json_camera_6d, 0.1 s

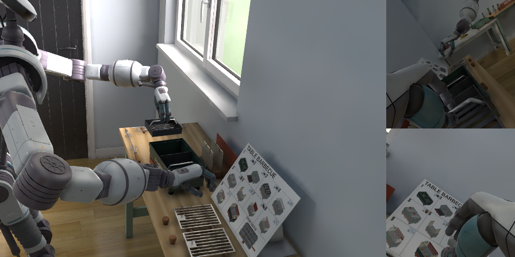R 42 234 1537, 51 66 55, 78 -63 2, 24, tips 22 36 153, 30 80 155, 6 81 155. L -153 -44 2021, 5 98 18, -38 -15 92, 1, tips 22 -47 153, 29 -69 154, 6 -69 154. Base. Camera 1053, 7 -90 -43
{"right": {"position": [0.042, 0.234, 1.537], "rotation": [-0.359, -0.421, 0.833, 0.780, -0.626, 0.020], "gripper": 0.024, "thumb": [0.022, 0.036, 0.153], "index": [0.030, 0.080, 0.155], "middle": [0.006, 0.081, 0.155]}, "left": {"position": [-0.153, -0.044, 2.021], "rotation": [-0.925, 0.117, -0.361, -0.375, -0.146, 0.915], "gripper": 0.001, "thumb": [0.022, -0.047, 0.153], "index": [0.029, -0.069, 0.154], "middle": [0.006, -0.069, 0.154]}, "base": [0.000, 0.000, 0.000]}

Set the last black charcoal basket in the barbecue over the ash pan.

{"right": {"position": [0.042, 0.234, 1.536], "rotation": [-0.360, -0.421, 0.833, 0.779, -0.626, 0.020], "gripper": 0.024, "thumb": [0.022, 0.036, 0.153], "index": [0.030, 0.080, 0.155], "middle": [0.005, 0.080, 0.155]}, "left": {"position": [-0.133, -0.026, 1.975], "rotation": [-0.923, 0.126, -0.365, -0.380, -0.139, 0.914], "gripper": 0.000, "thumb": [0.025, -0.069, 0.144], "index": [0.029, -0.055, 0.149], "middle": [0.006, -0.062, 0.151]}, "base": [0.000, 0.000, 0.000]}
